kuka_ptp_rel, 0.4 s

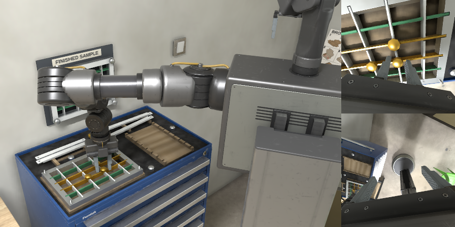R joints 144 -10 -118 69 -78 62 162, 488 12 497, 0 0 -100, 0 -100 0, 110. L joints 83 114 -118 118 -58 -13 -56, 138 606 39, 0 0 -100, 56 -83 0, 34. Torso joints 930. Base. Camera -797 114 850, 85 22 -49, 26 -96 3

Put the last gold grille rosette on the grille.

R: PTP_REL {A1 -0.01, A2 -0.11, A3 -0.13, A4 -0.15, A5 0.02, A6 0.11, A7 -0.09}
L: PTP_REL {A1 -0.77, A2 0.85, A3 7.51, A4 1.79, A5 -4.18, A6 0.13, A7 6.52}
